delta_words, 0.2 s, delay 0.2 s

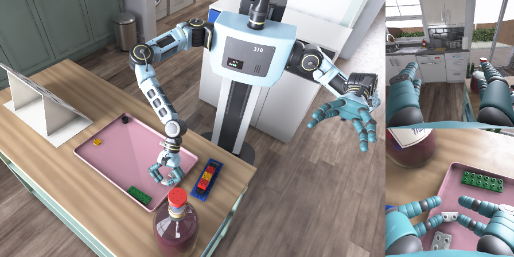R -54 851 479, -17 77 -62, -96 0 27, 25, tips 19 -20 109, 19 21 109, -19 20 110, -19 -20 109. L 399 446 419, -59 7 -80, -80 6 60, 112, tips 19 66 131, 19 -66 131, -19 -66 131, -19 66 131. Base. Camera 1660, 5 74 67, 100 -6 0

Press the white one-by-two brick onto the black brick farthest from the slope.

R near 1 tipaway 0 close 9t500504498i500495498m500494498r500506498 L right 0 B500500500
